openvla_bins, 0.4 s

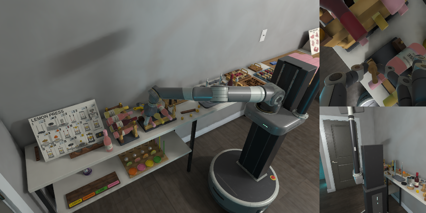R -98 109 1504, -26 71 66, 17 -64 75, 15, tips 0 -21 175, 30 105 172, 0 17 177, -30 95 176. Base. Camera 1906, -1 -79 -62

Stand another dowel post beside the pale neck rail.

128 128 128 128 128 128 37 128 112 133 128 127 129 128 152 138 128 128 128 128 128 128
